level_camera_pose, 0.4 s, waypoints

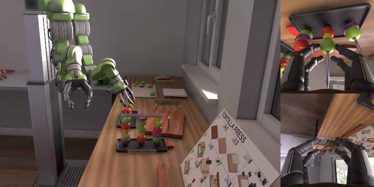R -246 339 944, 25 72 -65, 93 0 36, 44, tips 18 -30 147, 18 30 147, -18 30 146, -18 -30 147. L -48 473 1349, 52 85 -10, 18 0 98, 36, tips 19 26 146, 18 -26 146, -18 -17 145, -18 18 144. Base. Camera 585, 1 29 96, 100 -2 0
R438585486525572435593500536044t500500500i500500500m500500500r500500500 L488618587552585490518500598036t500500500i500500500m500500500r500500500 B500500500

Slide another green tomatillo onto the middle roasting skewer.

R438585486525572435593500536043 L488618587553584491518500598040t500502500i500498500m500497500r500503500
